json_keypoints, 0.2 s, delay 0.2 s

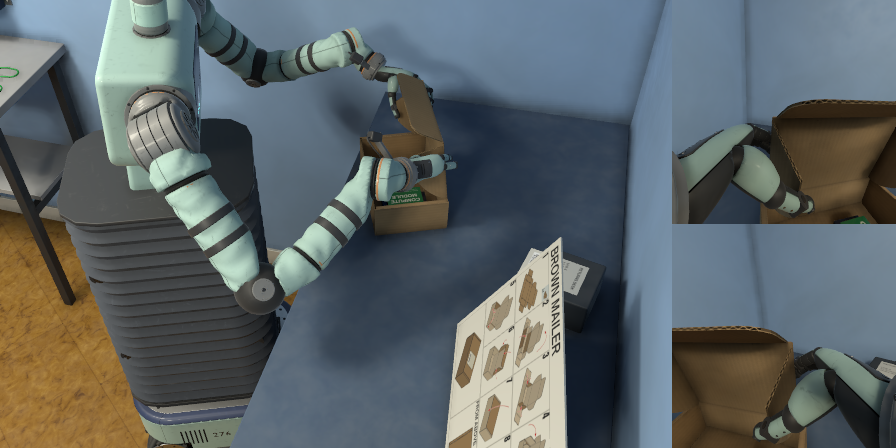R 539 -127 168, 17 77 -62, 99 -12 11, 65, tips 12 1 105, 17 81 106, 3 75 105. L 539 59 166, 17 -77 -62, -98 -13 -11, 60, tips 13 -3 105, 17 -76 106, 3 -75 105. Base. Camera 276 -1290 1173, 4 71 -70, 99 -10 -4
{"right": {"points": [519.1, -219.0, 241.5, 497.1, -121.2, 162.9, 581.0, -131.8, 172.4], "thumb": [11.7, 0.7, 105.2], "index": [16.9, 81.2, 106.5], "middle": [3.4, 75.5, 105.1]}, "left": {"points": [517.9, 151.2, 240.5, 499.1, 54.2, 161.5, 578.3, 64.6, 170.8], "thumb": [12.7, -2.8, 105.2], "index": [17.2, -76.5, 106.0], "middle": [3.2, -75.2, 105.1]}, "base": [0.0, 0.0, 0.000]}

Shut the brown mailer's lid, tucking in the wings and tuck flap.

{"right": {"points": [474.1, -214.6, 219.0, 483.1, -120.5, 137.1, 547.5, -129.3, 164.4], "thumb": [12.5, 7.6, 106.0], "index": [17.3, 77.7, 107.2], "middle": [3.4, 73.1, 105.0]}, "left": {"points": [472.9, 146.5, 218.1, 484.5, 53.5, 136.3, 544.1, 61.6, 161.7], "thumb": [12.9, -10.4, 105.7], "index": [17.4, -74.0, 106.4], "middle": [3.4, -70.0, 104.9]}}
